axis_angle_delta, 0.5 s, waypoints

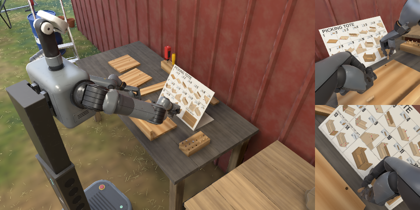R 651 -163 859, 3 -3 -100, 100 5 3, 0, tips 16 37 123, 24 55 125, 6 44 66, -13 41 60. L 546 63 921, -5 -49 -87, -89 42 -19, 0, tips 38 -63 102, 25 -43 65, 6 -41 65, -13 -38 59. Base. Camera -321 -970 2048, 54 53 -66, 69 -72 -1

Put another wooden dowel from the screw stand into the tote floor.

right position: 0.4 2.8 -1.4; rotation: -0.23 -0.21 -0.95 1.6; thumb: 0.2 0.4 -0.1; index: 0.0 -0.4 -0.2; middle: 0.0 0.0 0.1; ring: 0.0 0.1 -0.1
left position: 0.1 0.0 0.0; thumb: -0.1 -0.1 0.0; index: 0.0 0.0 0.0; middle: 0.0 0.0 0.0; ring: 0.0 0.0 0.1
base: 0.0 0.0 0.0
